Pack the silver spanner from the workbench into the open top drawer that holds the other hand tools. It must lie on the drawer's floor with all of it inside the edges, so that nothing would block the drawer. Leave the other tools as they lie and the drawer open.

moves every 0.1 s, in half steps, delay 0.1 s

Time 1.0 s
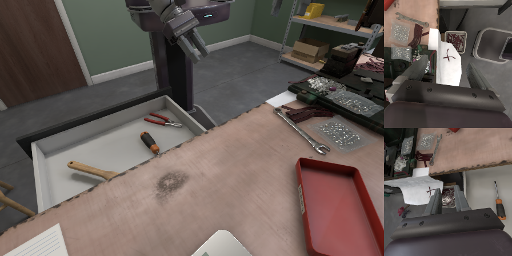C541 R509559400556573462429520432032e462455451 L578538439482594471454518587094e556442499

R587518450498508520500
R587516450496512516500
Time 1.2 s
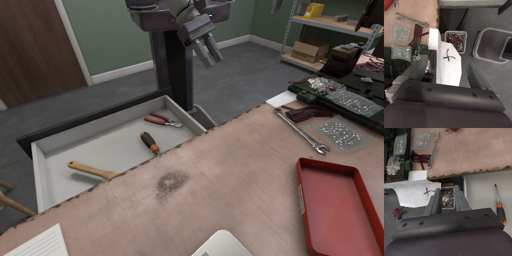C541 R518562394549578461426514434032e469457449 L578538439482594471454518587094e555442499

R586514449490512513500
R583516450488514509500
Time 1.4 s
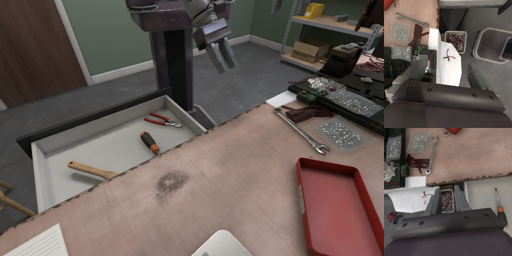C541 R528564389543580458423508437032e476461447 L578538439482594471454518587094e555442500

R582514452487514507500e533602519 Le501502498
R583512450485516503500e535608511 Le500502500
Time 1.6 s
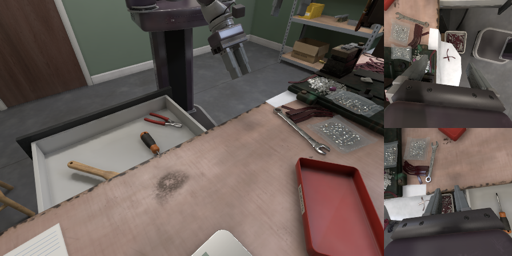C541 R537566383538579453420503440032e481469448 L578538439482594471454518587094e555442500

R586510445480518498500
R589512444478520494500
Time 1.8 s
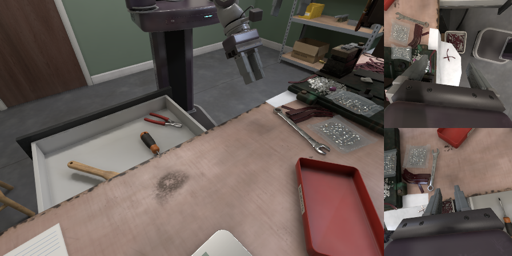C541 R546568378534577446416499445032e485480449 L578538439482594471454518587094e555442500

R588510446478520490500
R586510445477518487500e556606486 Le499500497
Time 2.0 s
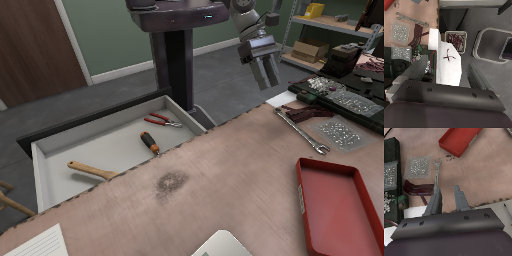C541 R555570372532572439413497451032e490491449 L578538439482594471454518587094e555442500

R578508450477518485500e558594482 Le501500498
R568506456478514486500e553580484 Le499500497
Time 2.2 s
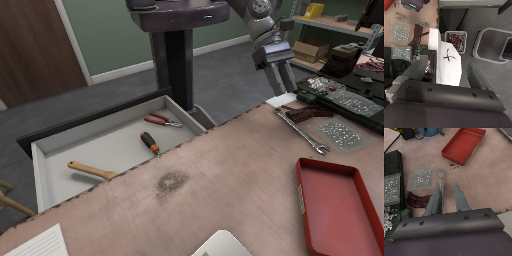C541 R564571366530566432410497457032e496502447 L578538439482594471454518587094e555442500

R555504467484510488500e543564485 Le502502497
R538502478491506492500e530544487 Le504502497
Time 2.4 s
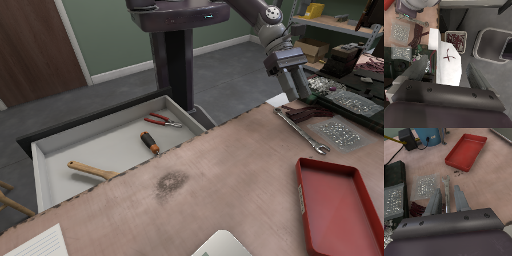C541 R571572362529560426408498462032e502510445 L578538439482594471454518587094e555442500

R521500487
hold
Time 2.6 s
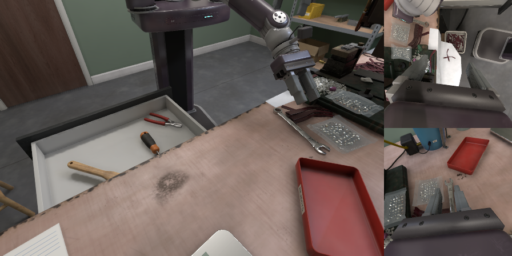C541 R575573360529558424407500464032e506515444 L578538439482594471454518587094e555442500

R499498497
hold
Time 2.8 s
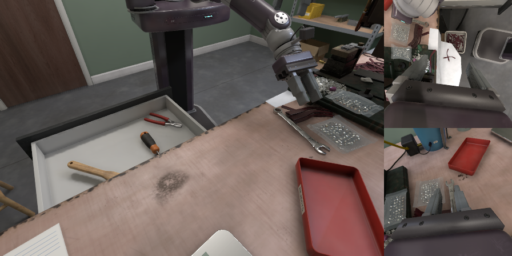C541 R576573359529558424407500464032e507516444 L578538439482594471454518587094e555442500

R497498501
R497500501 L497502501
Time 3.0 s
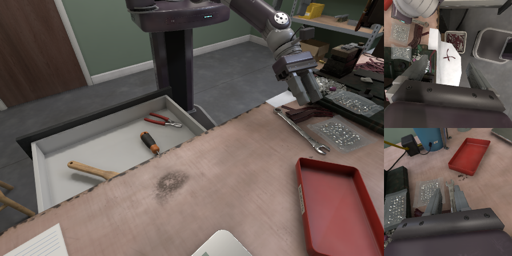C541 R576573359529558424407500464032e507516444 L578538439482594471454518587094e555442500

R497512501e501516498 L497514501e500520500
R497530501e501534498 L497532501e500538500
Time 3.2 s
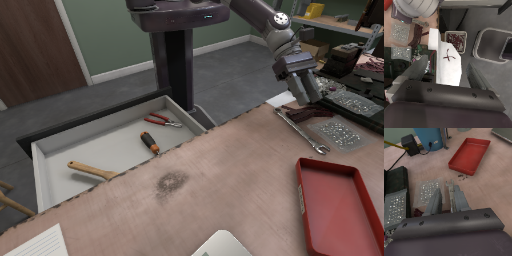C541 R576573359530557424407500464032e507516444 L578538439482594471454518587094e555442500

R497546501e500548500 L497544501e500550500
R497548501e500552500 L499548502e501550498
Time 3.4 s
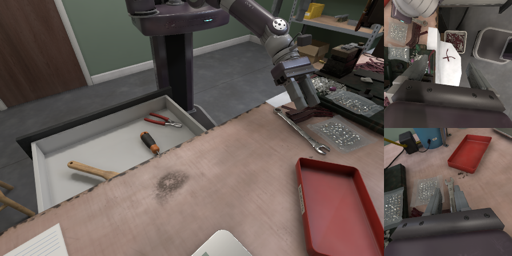C541 R576578359529557424407500464032e507520444 L578543439481594471454518587094e555446500

R496548503e500552500 L499548502e501550498
R499538502e500542500 L497538501e500546500
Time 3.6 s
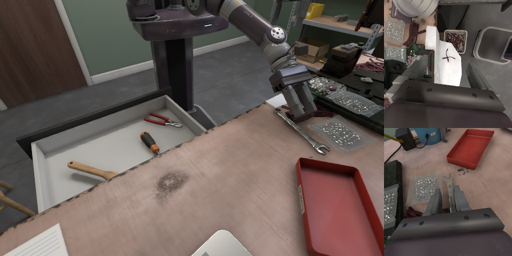C541 R576582359529557424407500464032e507525444 L578547439481594471454518587094e555451500

R499522502 L497522501e500530500
hold
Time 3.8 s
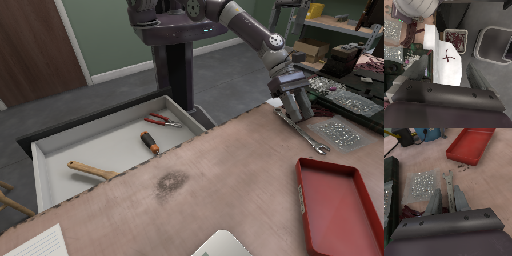C541 R576587359530557424407500464032e507530444 L578553439481594471454518587094e555456500

hold
hold
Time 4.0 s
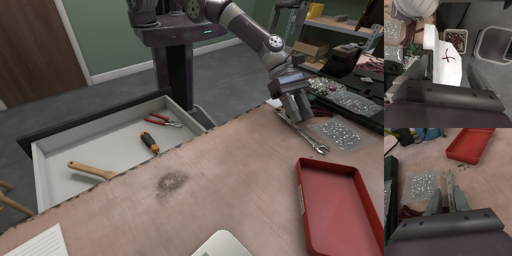C541 R576588359530557424407500464032e507531444 L578553439482594471454518587094e555458500

hold
R497498501
R497498501
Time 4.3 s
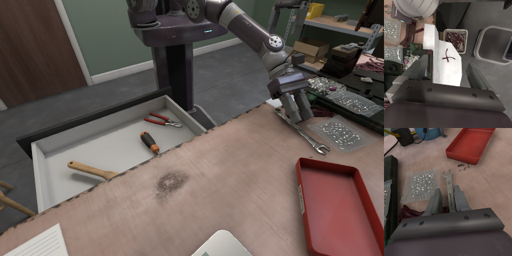C541 R576588359530557424407500464032e507531444 L578553439481594471454518587094e555457500

R498502499
R497506496500502500500
R497508496
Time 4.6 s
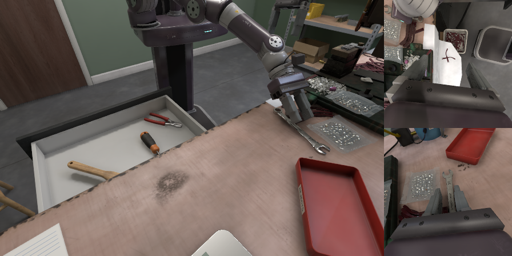C541 R576588359530557424407500464032e507531443 L578553439482594471454518587094e555457500

R497508496
R498508495e506504494
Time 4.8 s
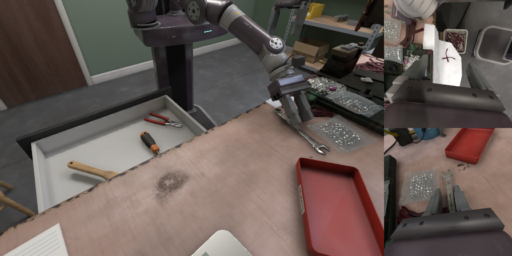C541 R576589359529558423406500465032e507533443 L578553439482594471454518587094e555457500

R498508495500502500500
R497508498
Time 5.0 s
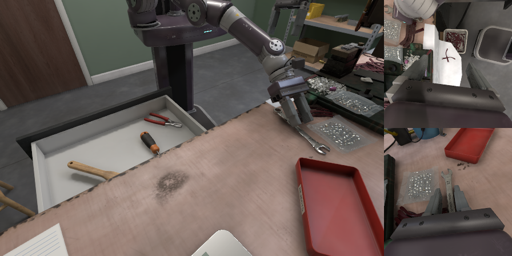C541 R576590358529558423406500465032e508533442 L578553439482594471454518587094e555457500

R497510501
R497508501
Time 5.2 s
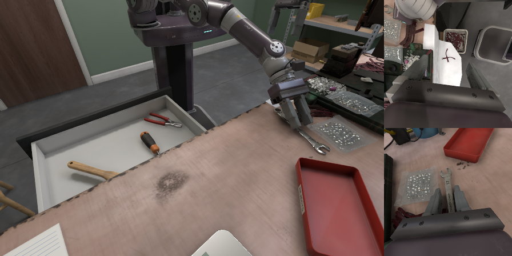C541 R576591357528558423406499465032e508534442 L578553439482594471454518587094e555457500

R497510501
R499508502e502506497
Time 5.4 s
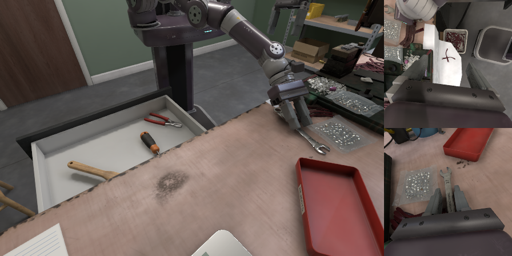C541 R576593357528558423406499465032e508535442 L578553439482594471454518587094e555457500

R499510502e504502497
R497510501
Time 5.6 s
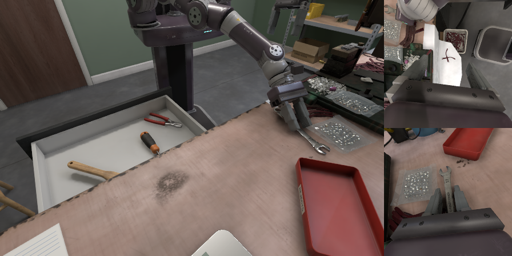C541 R576594357528558423406499465032e508536442 L578553439482594471454518587094e555458500

R497498501
hold
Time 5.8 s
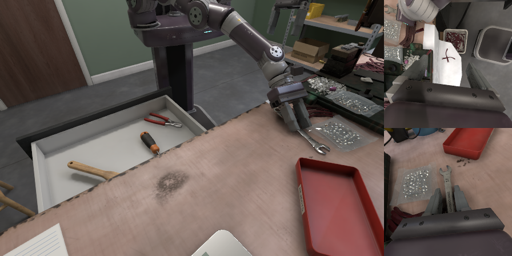C541 R576594357528557423406499465032e509536442 L578553439482594471454518587094e555458500

hold
hold
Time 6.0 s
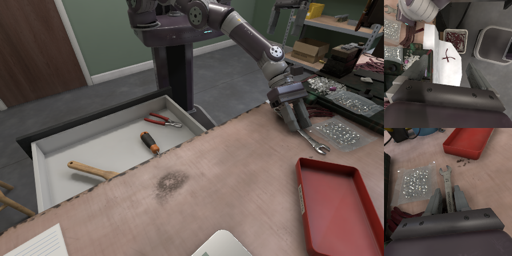C541 R576594357528557423406499465032e509535442 L578553439482594471454518587094e555458500

hold
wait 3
R496498503500500500483
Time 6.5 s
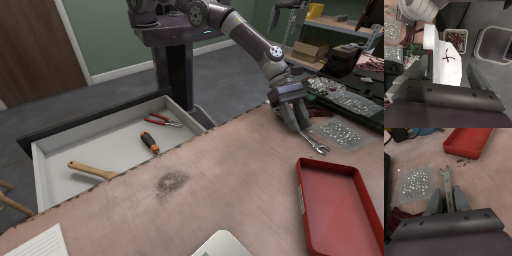C541 R576594357528558423406500465032e509535442 L578553439482594471454518587094e555458500

hold
hold
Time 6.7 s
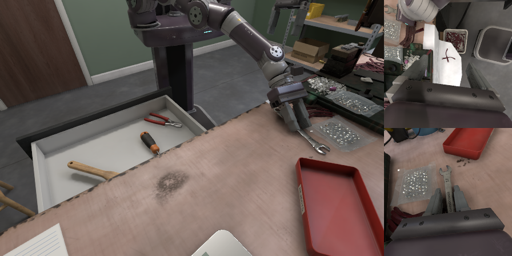C541 R576594357528558423406499466017e509535442 L578553439482594471454518587094e555458500

hold
R497486501
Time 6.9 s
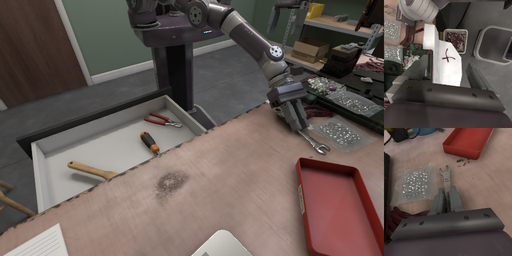C541 R576594357528558423406499465017e509535442 L578553439482594471454518587094e555458500

R496466503
R492446502499500497500
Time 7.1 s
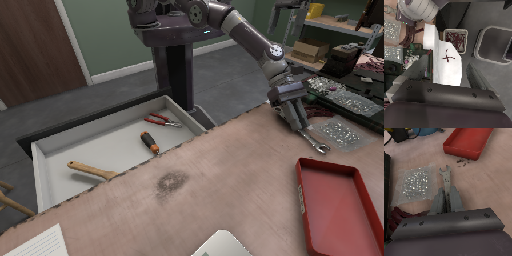C541 R576593357528558423406499465017e509535442 L578553439482594471454518587094e555458500

R486436501
R483440502
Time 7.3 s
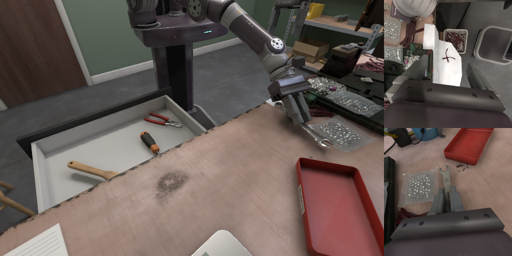C541 R575587358529557423406500465017e508530442 L578553439481594471454518587094e555458500

R485456503
R488474500
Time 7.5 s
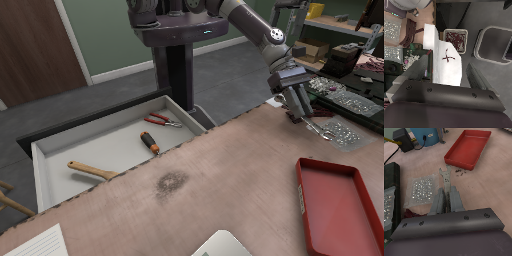C541 R574582358529557423406500465017e507523442 L578553439481594471454518587094e555458500

hold
R497494501
